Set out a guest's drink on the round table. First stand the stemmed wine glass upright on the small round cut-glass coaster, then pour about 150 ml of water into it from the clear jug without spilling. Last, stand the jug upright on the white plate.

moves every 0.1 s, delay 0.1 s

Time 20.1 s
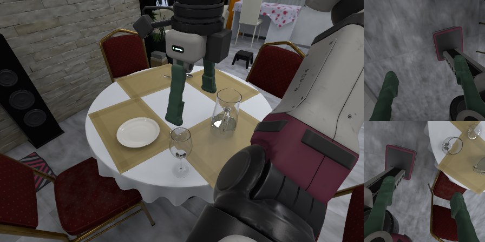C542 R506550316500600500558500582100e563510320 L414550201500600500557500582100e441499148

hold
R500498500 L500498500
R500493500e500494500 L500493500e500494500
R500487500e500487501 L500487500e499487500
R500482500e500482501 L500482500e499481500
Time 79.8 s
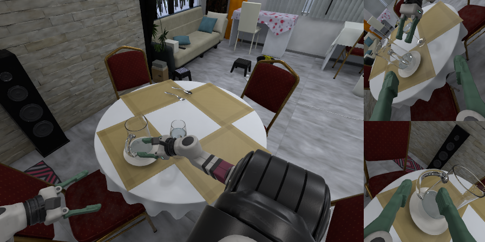C542 R459645369412537528521478595046e547614310 L430637320564545563552535422100e425589239

hold
hold
hold
hold
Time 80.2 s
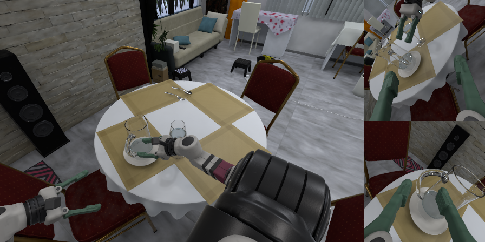C542 R459645369412537528521478595046e547614310 L430637320564545563552535422100e425589239

hold
hold
hold
hold
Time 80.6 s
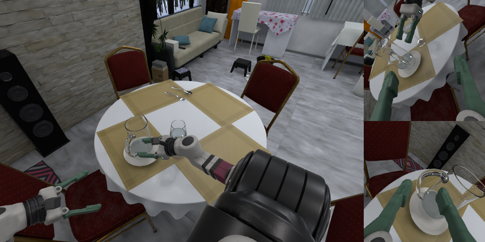C542 R459645369412537528521478595046e547614310 L430637320564545563552535422100e425589239

hold
hold
hold
hold
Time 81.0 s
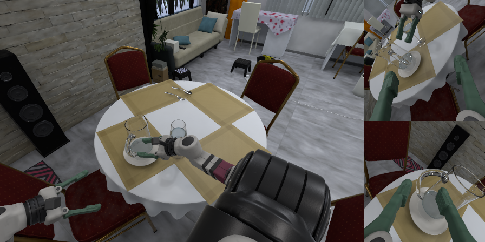C542 R459645369412537528521478595046e547614310 L430637320564545563552535422100e425589239

hold
hold
hold
hold
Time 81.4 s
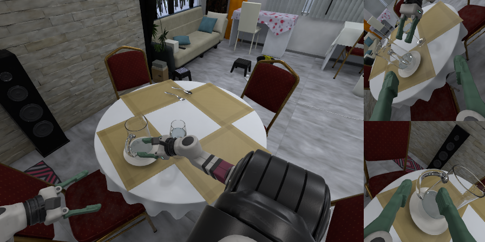C542 R459645369412537528521478595046e547614310 L430637320564545563552535422100e425589239

hold
hold
hold
hold
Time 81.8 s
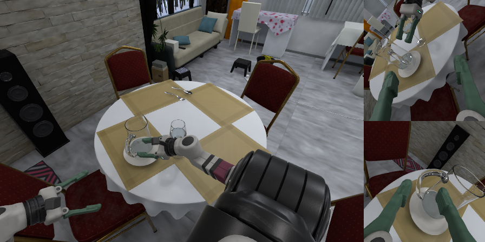C542 R459645369412537528521478595046e547614310 L430637320564545563552535422100e425589239

hold
hold
hold
hold
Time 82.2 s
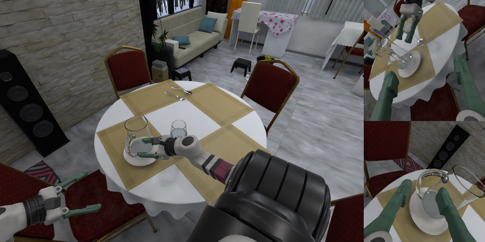C542 R459645369412537528521478595046e547614310 L430637320564545563552535422100e425589239

hold
hold
hold
hold
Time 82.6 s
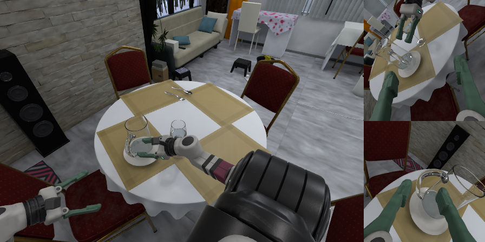C542 R459645369412537528521478595046e547614310 L430637320564545563552535422100e425589239

hold
hold
hold
hold
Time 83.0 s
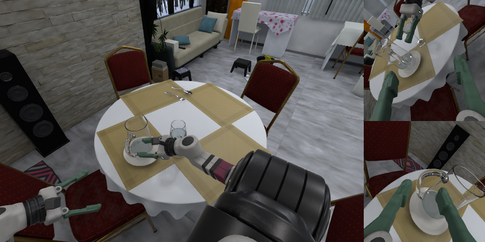C542 R459645369412537528521478595046e547614310 L430637320564545563552535422100e425589239

hold
hold
hold
hold
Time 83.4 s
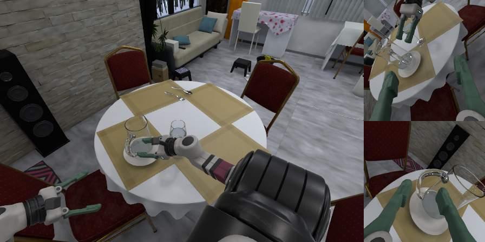C542 R459645369412537528521478595046e547614310 L430637320564545563552535422100e425589239

hold
hold
hold
hold
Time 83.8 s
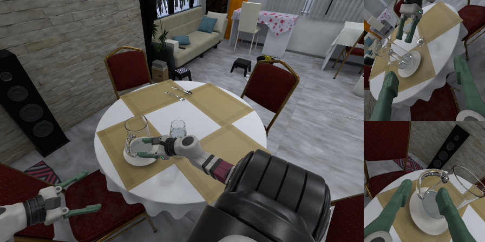C542 R459645369412537528521478595046e547614310 L430637320564545563552535422100e425589239

hold
hold
hold
hold
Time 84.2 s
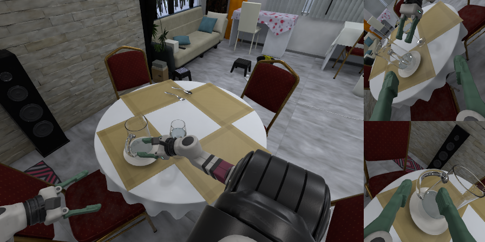C542 R459645369412537528521478595046e547614310 L430637320564545563552535422100e425589239

hold
hold
hold
hold
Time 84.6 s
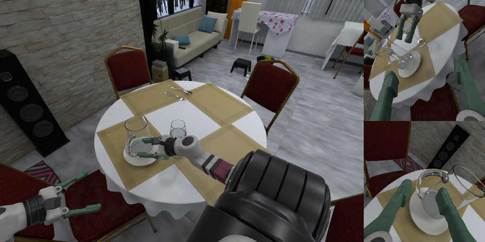C542 R459645369412537528521478595046e547614310 L430637320564545563552535422100e425589239

hold
hold
hold
hold
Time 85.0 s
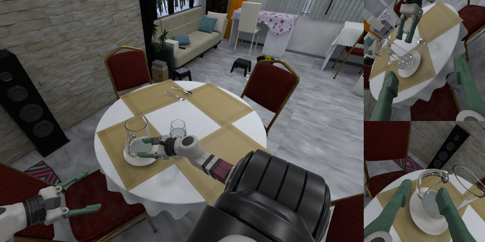C542 R459645369412537528521478595046e547614310 L430637320564545563552535422100e425589239

hold
hold
hold
hold
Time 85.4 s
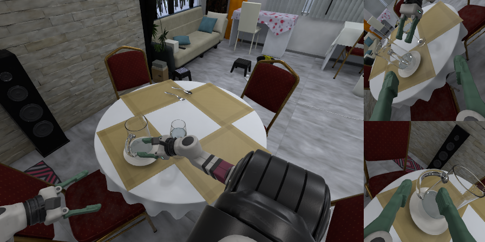C542 R459645369412537528521478595046e547614310 L430637320564545563552535422100e425589239

hold
hold
hold
hold
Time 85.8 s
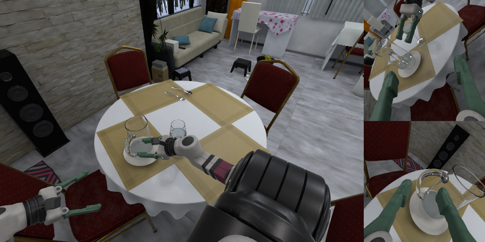C542 R459645369412537528521478595046e547614310 L430637320564545563552535422100e425589239

hold
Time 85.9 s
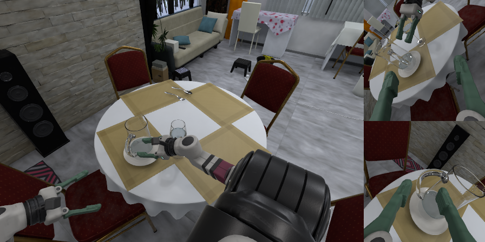C542 R459645369412537528521478595046e547614310 L430637320564545563552535422100e425589239

hold
hold
hold
hold
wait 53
done
